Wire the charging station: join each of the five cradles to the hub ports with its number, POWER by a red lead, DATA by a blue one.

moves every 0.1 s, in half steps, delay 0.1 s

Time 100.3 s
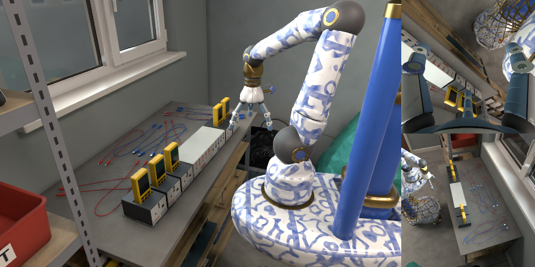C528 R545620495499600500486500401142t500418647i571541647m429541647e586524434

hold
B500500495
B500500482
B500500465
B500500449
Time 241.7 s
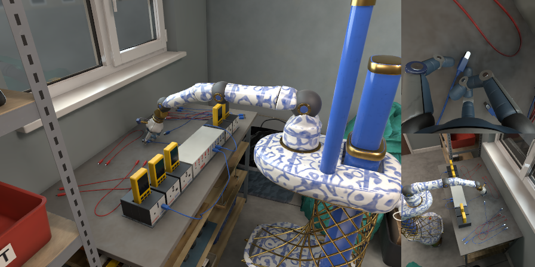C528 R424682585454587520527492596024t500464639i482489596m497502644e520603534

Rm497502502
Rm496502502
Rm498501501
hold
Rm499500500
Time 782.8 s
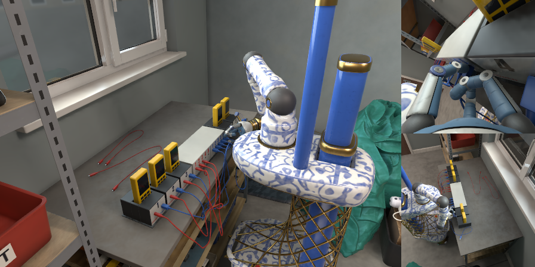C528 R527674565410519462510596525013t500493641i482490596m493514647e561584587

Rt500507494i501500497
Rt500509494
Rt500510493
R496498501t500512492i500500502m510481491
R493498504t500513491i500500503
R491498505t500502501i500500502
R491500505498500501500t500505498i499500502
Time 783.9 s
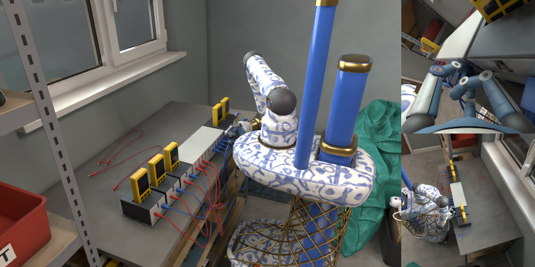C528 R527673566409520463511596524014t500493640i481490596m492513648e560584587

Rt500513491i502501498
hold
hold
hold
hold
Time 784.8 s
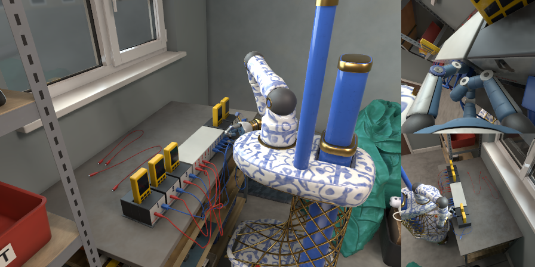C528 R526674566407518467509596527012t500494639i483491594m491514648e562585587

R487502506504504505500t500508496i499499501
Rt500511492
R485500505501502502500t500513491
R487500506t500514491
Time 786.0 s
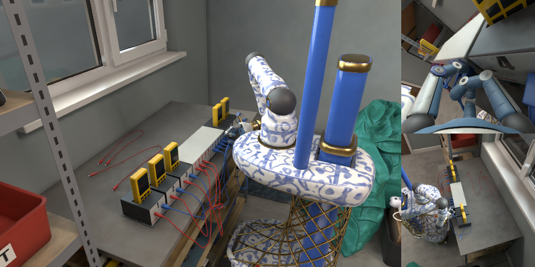C528 R527673566407516468507596529013t500495640i482490595m491514648e563585588

hold
hold
hold
hold
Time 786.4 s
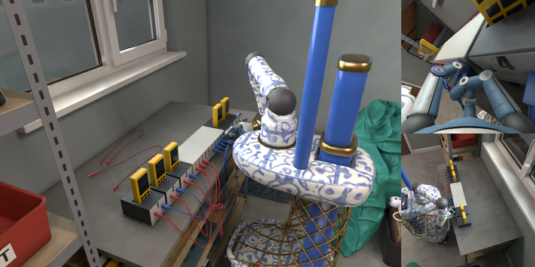C528 R527673566407516468507596528013t500495640i482490595m491514648e563585588

R494502502499500498500
R493502504497502497500
R491502505496502495500
R490502506
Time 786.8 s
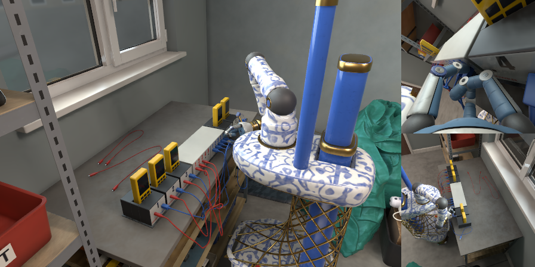C528 R527673566407517468509596526013t500495640i482490595m491515648e563585587

R490502506497502497500
R488502508497502497500
R488502508497502497500
R487502509
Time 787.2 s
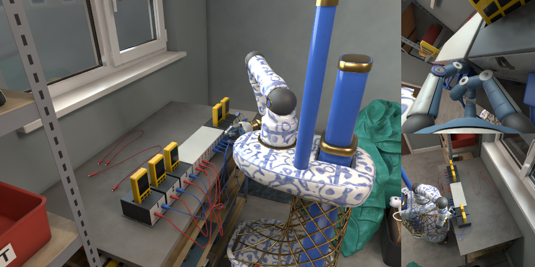C528 R527673566407518468510597524013t500495640i482490595m492516648e562584587

Rt500500499
R487504509500502500500t500501498
Rt500501497
Rt500504496
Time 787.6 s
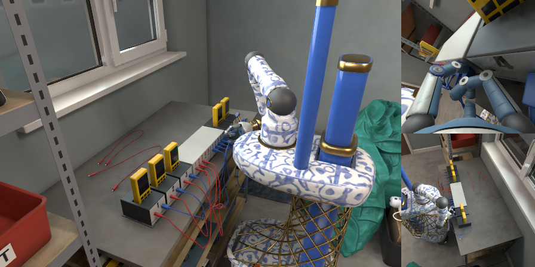C528 R526674566407518468511597524013t500492639i482490595m492513648e562585587

R498500501500500500500t500508494m511481491
Rt500512492
Rt500516489
Rt500519487m510481491
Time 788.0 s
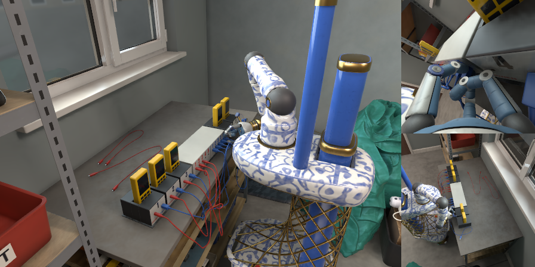C528 R526674566407519467511597524013t500493639i482490595m492513648e562584587

Rt500522485
Rt500523485
Rt500523484
R497504503
Rt500521486
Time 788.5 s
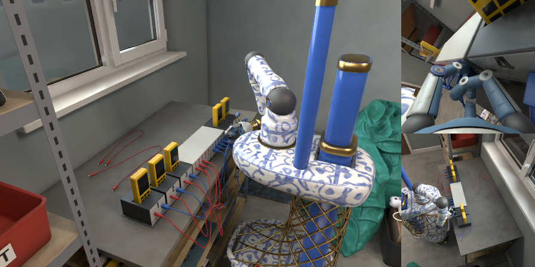C528 R527673566407518467510597523013t500495639i482490595m492516648e562584587

R498506501t500520486
R500506500t500518487
R502504499
R503504497
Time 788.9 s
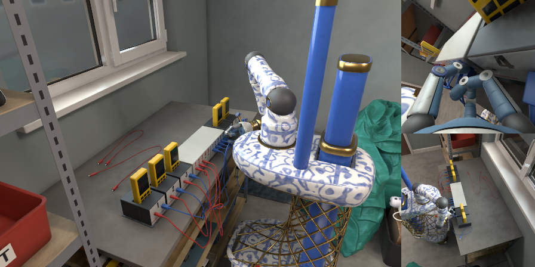C528 R527673566407518467510597523013t500496640i482490595m492516648e563585587

hold
R503504497
hold
hold
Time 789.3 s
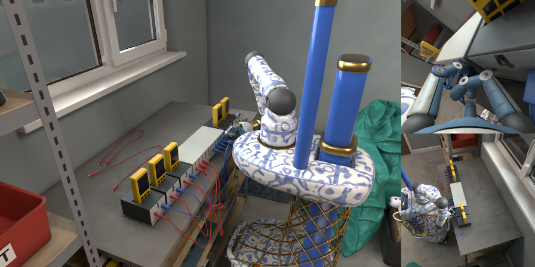C528 R527673566407518468510597524013t500496640i482490595m492516648e563585587

Rt500487500m498501500
Rt500488499m496502500
Rt500487501m489498499
Rt500487500m486495499
Rt500485501m494495499
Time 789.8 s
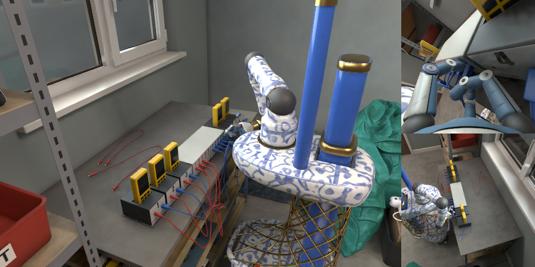C528 R527674565407518468511597524025t500481640i482490595m484514647e563585587

Rt500483502m499495500
Rt500486502m505494500
Rm508493499
Rm511492498
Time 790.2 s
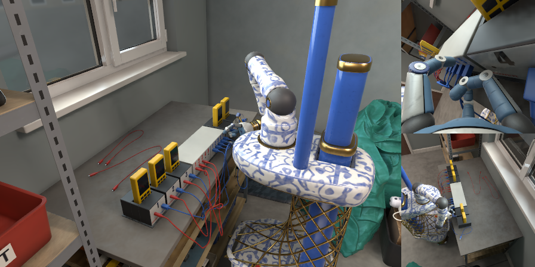C528 R527674565407518467511597524036t500463642i482490595m483511648e563585587

Rm512493497
Rm512494495
Rm510495494
Rm504498496
R504498502m499499497
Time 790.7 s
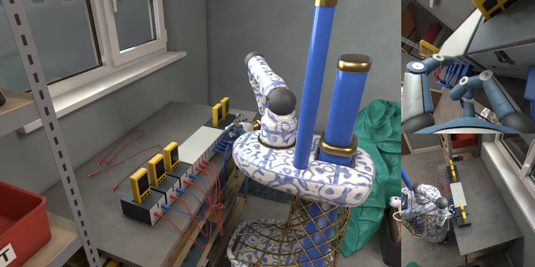C528 R527674565407519467511597524034t500462642i482490595m489511647e563585587

R517494504m495499498
R535490507m493498498
R553484510m493496499
R568480515m496494500
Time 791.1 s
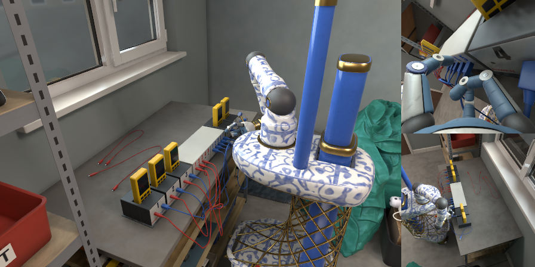C528 R532673566407518468511597524037t500462642i482490595m483512645e567584588

R586476524m500497502
R597466527m502500502e566480496
R589444527m503501501e569456485
R569426522t500501500e562436473
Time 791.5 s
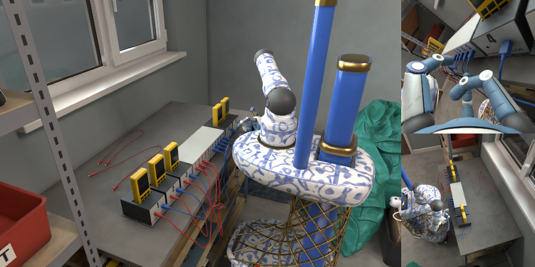C528 R551666571407519468511597524037t500462642i482490595m482509647e580578586

R548428516e548436470
R529442509e526452475
R512468505
R501490502
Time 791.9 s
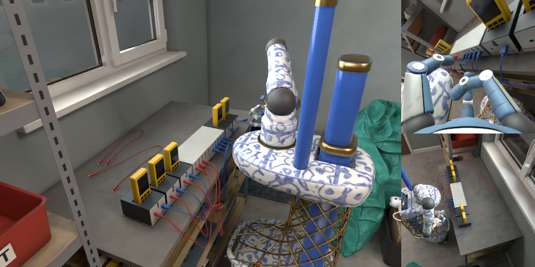C528 R561652574407519468511596524036t500463642i482490595m483509647e586567581

R498498501
hold
hold
hold
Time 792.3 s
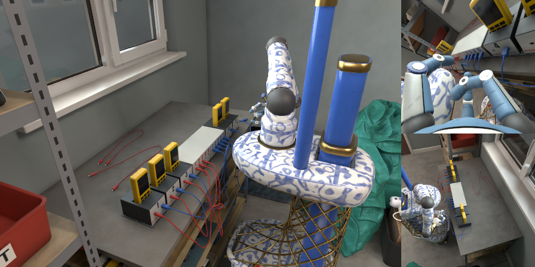C528 R561651574407518468511597524036t500463642i482490595m483509647e586567581

hold
R501500502500498500500
R499500508503486497500
R497498518509474495500
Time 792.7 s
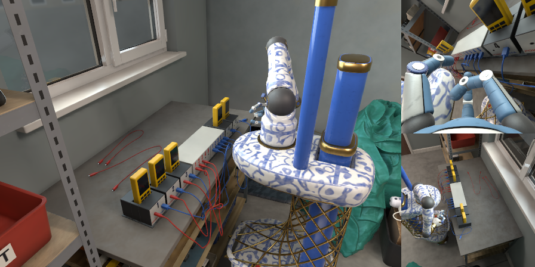C528 R561652574408519466511596524036t500463642i482490595m483509647e585567581

R498498528515458493500
R499496535518446490500
R497496542521442490500
R497496542523438493500
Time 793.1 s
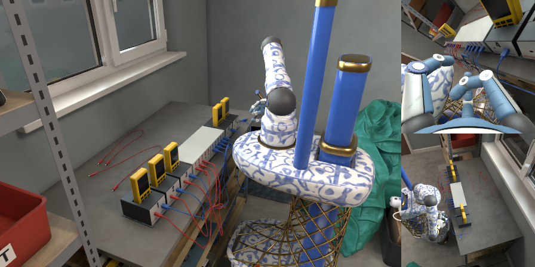C528 R561651580426530440506592538036t500463642i482490595m483509647e576567582

R497498539525436495500
R496498538524438498500
R496498538524438500500
R496498538524436503500
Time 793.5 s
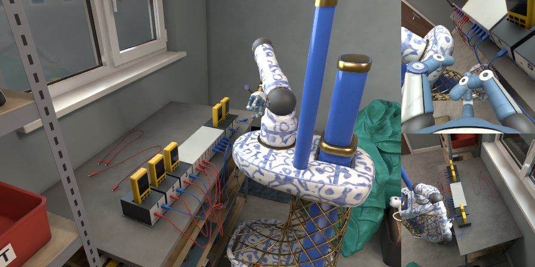C528 R562651589461545420487584553036t500463642i482490595m483509647e566569582

R496498538525436508500
R497500537523438509500
R500500537523438512500
R497500537520436514500
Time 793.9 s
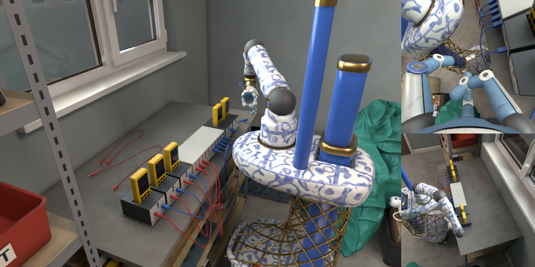C528 R563651597498559419457573554036t500463642i482490595m483509647e558569581

R497502537519436516500
R499504535517438517500
R500504534514438520500
R497504534513436521500
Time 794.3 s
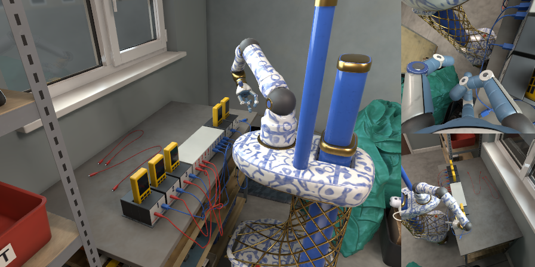C528 R563652606525570433427559534036t500463642i482490595m483509647e553566578

R497508534511436522500
R497510534507436523500e486476480
R496510535504436523500
R495512534503436521500
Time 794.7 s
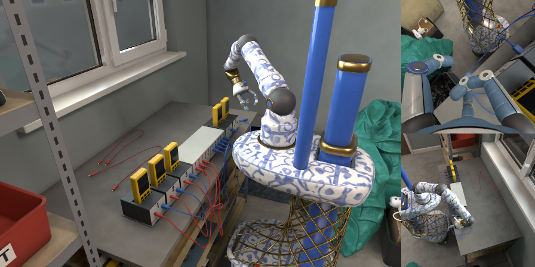C528 R563654614540579454410543497036t500463642i482490595m483509647e550562575

R493514532501436523500
R493516532495436522500
R490518532494436521500
R490520532491436521500
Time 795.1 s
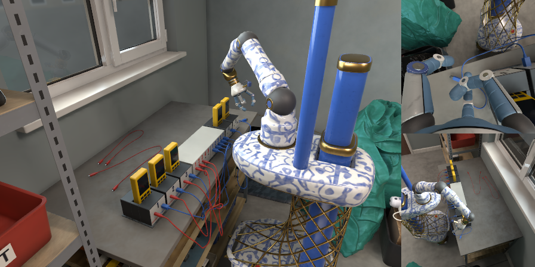C528 R562658622544586473416528453036t500463642i482490595m483509647e552559573

R491520529490436519500
R489524528489436518500
R488524526486436515500
R488524526485436513500
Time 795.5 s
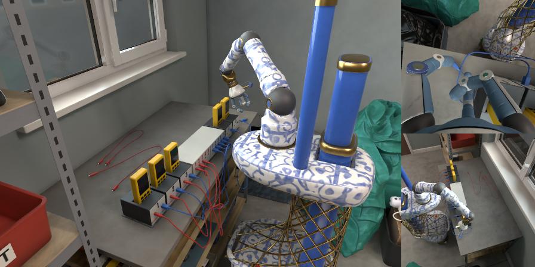C528 R559663629542590487446512417036t500463642i482490595m483509647e555560575

R487524525484436512500
R484526521484436509500
R486522517485446505500
R490516513490458503500
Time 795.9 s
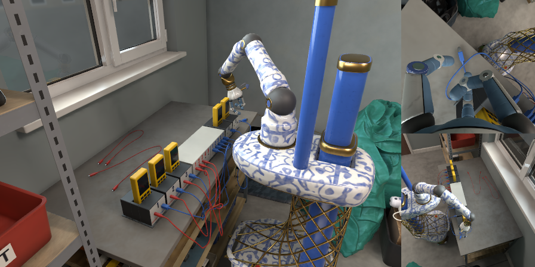C528 R556668634540591494491498400036t500463642i482490595m483509647e556564578

R494512508491468502500
R495508507494478502500
R497504505498488501500
hold
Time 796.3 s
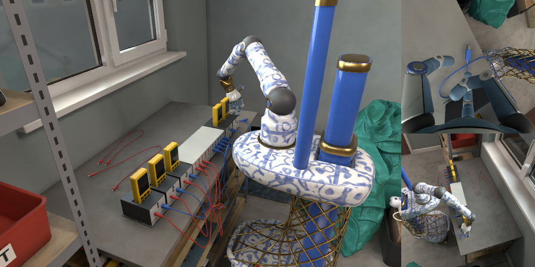C528 R555671637540592497512492401036t500463642i482490595m483509647e557565579

hold
Rt500495501m508496500
Rt500495500m512494498
Rm512494497
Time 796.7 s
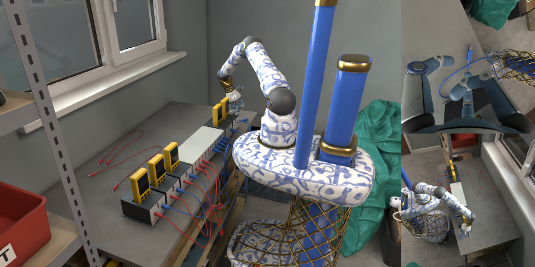C528 R555671637540592498513492401035t500460642i482490595m486508647e557565579

Rt500498500
hold
hold
hold
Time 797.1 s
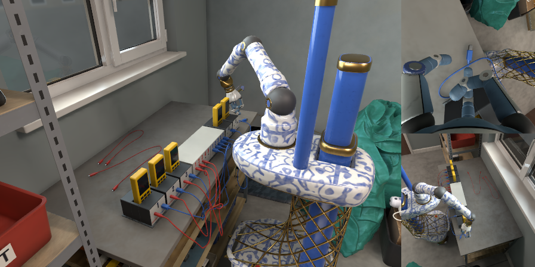C528 R555671637540592498513492401030t500457642i482490595m496503644e557565579

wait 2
R516508494
R532518491499502498500
R541526489
R538530489
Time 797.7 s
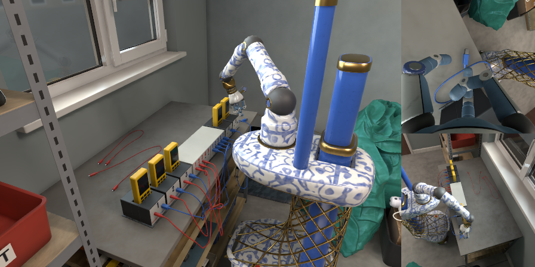C528 R560674635540592497512492401030t500457642i482490595m496503644e559565579

R528528492
R516526497
R504522499
R500516500
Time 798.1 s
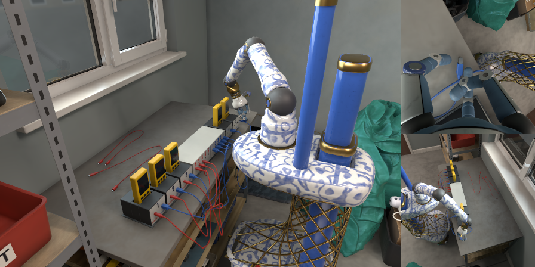C528 R564680634540592497512492401030t500457642i482490595m496503644e560567581

R500510500
R500508500
hold
hold
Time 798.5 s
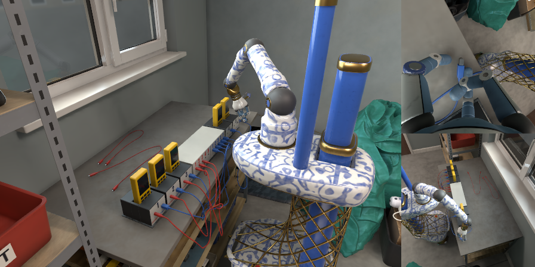C528 R564682634540592497512492401030t500457642i482490595m496503644e560569581

R495500497
R489500494
R486500493
R489502494
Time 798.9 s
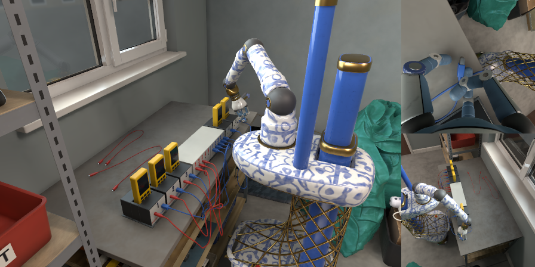C528 R563682633540592497512492401030t500457642i482490595m496503644e559568581

R492502494
R495502497t500501499
Rt500502498
Rt500502498
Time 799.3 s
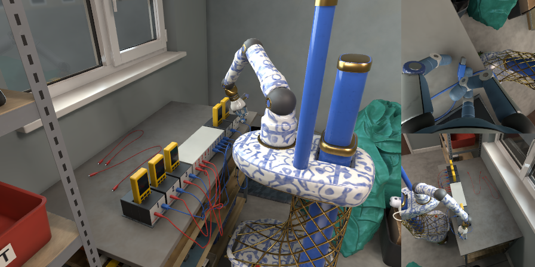C528 R561682632540592497512492401029t500458641i482490595m496503644e558568581

hold
hold
R495498497498504501500
R490498495498508501500
R490498495501506502500
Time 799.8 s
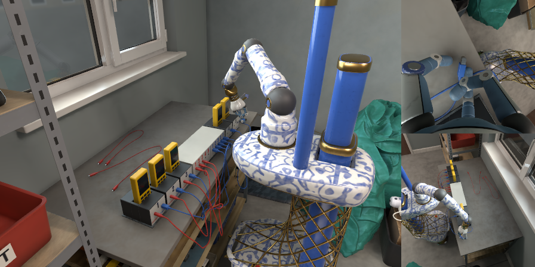C528 R561682632540592496510491401028t500460640i482490595m496503644e558569581

R492498497501504502500
R494498500500504500500
R497498500
R499498498500502500500
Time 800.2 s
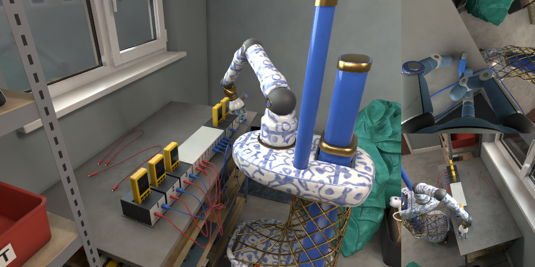C528 R559682631539592495507492401028t500460640i482490595m496503644e557569581

R499498498
hold
hold
hold
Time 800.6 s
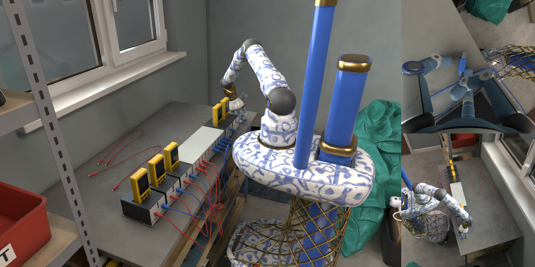C528 R559682631539592495506492401028t500460640i482490595m496503644e557569580

Rt500514499
Rt500516503
Rt500514504
Rt500515502
Rt500518499
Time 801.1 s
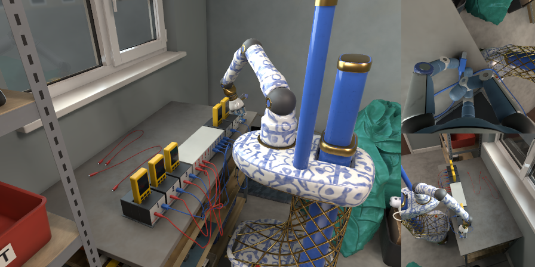C528 R559682631539592495506492401018t500475643i482490595m496503644e557569580

Rt500522494m500498500
Rt500525488m500495498
Rt500525487m501488496
R499502498t500525486m504480493
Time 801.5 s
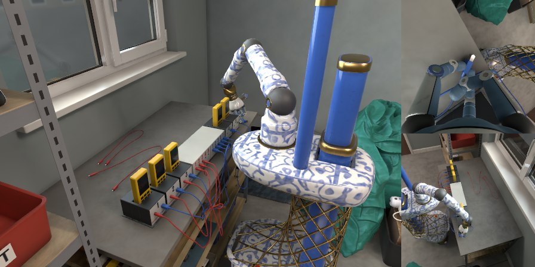C528 R559682631539592495506492401013t500491642i482490595m493512647e557568580

Rt500523485m510477489
Rt500520487
hold
R502498499
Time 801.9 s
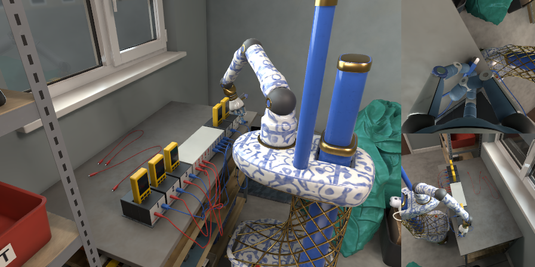C528 R559682631539592495506492401013t500495642i482490595m493515647e557568580

R510478502
R519454507
R530440511
R539440511
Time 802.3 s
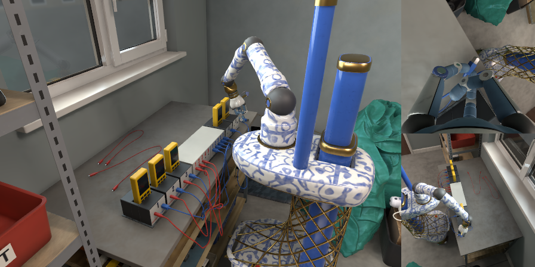C528 R561675632539592495506492401013t500495643i482490595m493515647e561563578

R537452513
R528466511
R515482505
hold
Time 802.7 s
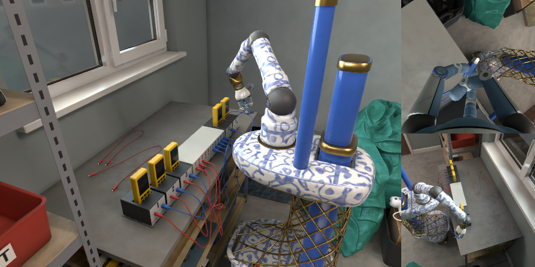C528 R568666634539592495506492401013t500495643i482490595m493515647e565559576

hold
R500500500
hold
hold
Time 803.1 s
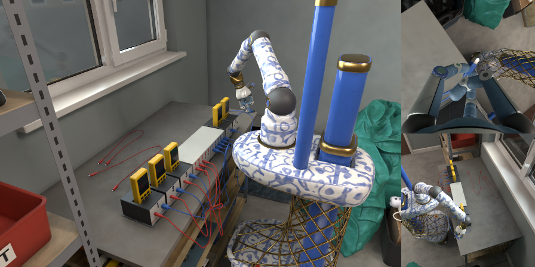C528 R569666634539592495506492401013t500495643i482490595m493515647e565559576

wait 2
B500494500
B500483500
B500473500
B500470500
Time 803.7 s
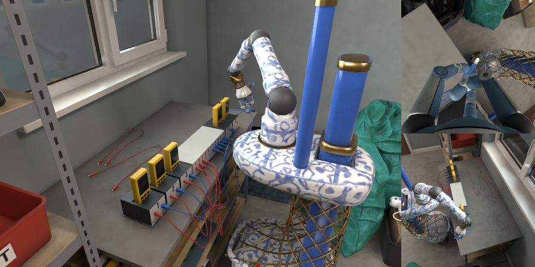C528 R571665638539592495506492401013t500495643i482490595m493515647e567559582

B500476500
R499498498 B499487500
hold
hold
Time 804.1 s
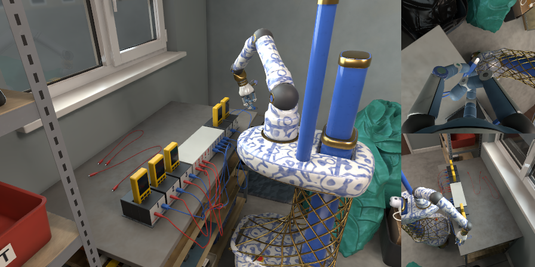C528 R575666646539592494506492401013t500495643i482490595m493515647e571559588

hold
hold
hold
hold
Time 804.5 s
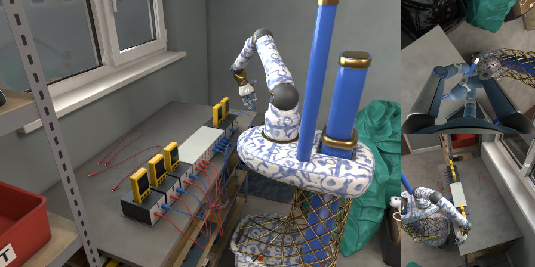C528 R575666646539592495506492401013t500495643i482490595m493515647e571559588

hold
R506490500506512500500
R511480501511526498500
R520470501517542496500
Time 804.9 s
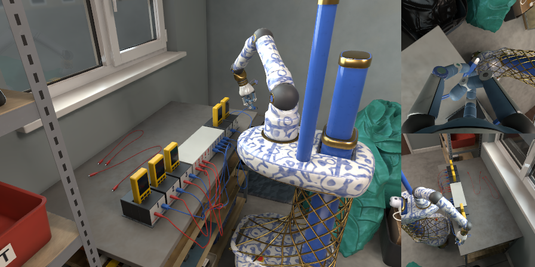C528 R576664646539592495500495400013t500495643i482490595m493515647e571558587

R524464500520554493500
R529460496521560490500
R529458496521562487500
R530458495520562483500
